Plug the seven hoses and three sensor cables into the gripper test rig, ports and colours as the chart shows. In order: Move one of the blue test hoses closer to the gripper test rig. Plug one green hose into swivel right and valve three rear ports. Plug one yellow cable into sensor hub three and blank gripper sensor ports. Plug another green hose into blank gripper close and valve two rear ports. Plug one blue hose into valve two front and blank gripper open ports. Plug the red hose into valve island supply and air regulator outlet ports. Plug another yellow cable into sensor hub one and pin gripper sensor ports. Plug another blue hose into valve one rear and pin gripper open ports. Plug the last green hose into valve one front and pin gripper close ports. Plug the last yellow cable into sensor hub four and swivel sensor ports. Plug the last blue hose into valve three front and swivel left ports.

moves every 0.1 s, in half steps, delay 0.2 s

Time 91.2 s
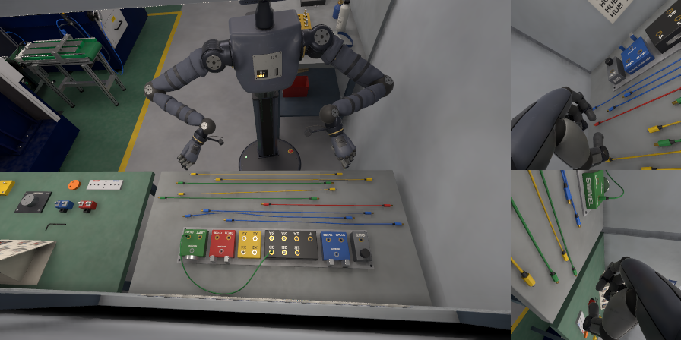C560 R393728393423564503496500400010t518529607i517565608m506543574r490541565l478539560e366677460 L574712375529595491475517595010t518471606i517435608m507457574r490460566l479461559e620678449

hold
R498516501 L507528508505506488500
R499532503 L516556516510510474500
R501538502 L517566520511512469500
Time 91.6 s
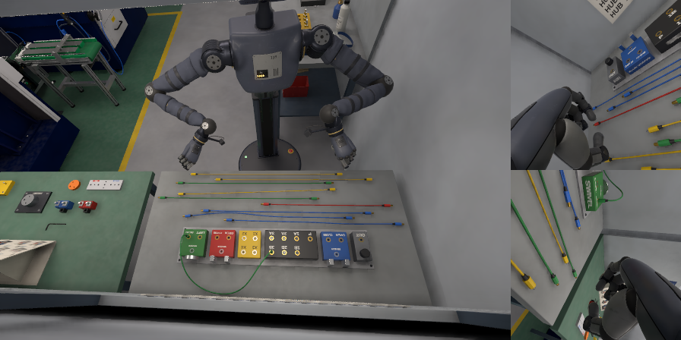C560 R394728393424564503496500400010t518529607i517565608m506543574r490541565l478539560e366677460 L574712375529595491475517595010t518471606i517435608m507457574r490460566l479461559e620679449

R500536500 L517566520511512469500
R500536500 L517568520511512469500
R501538502 L517566520512512471500
R500538500 L517566520512512471500
